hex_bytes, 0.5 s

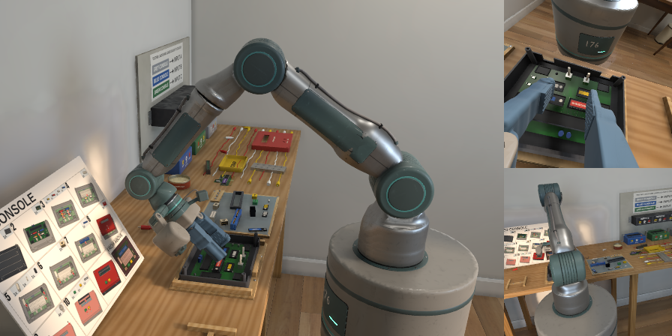R -55 615 1056, 71 70 -11, -15 0 -99, 54. Base. Camera 660, 1 35 94, 100 -4 0

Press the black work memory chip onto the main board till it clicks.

8797B77977FE7CB7E8A77800800800
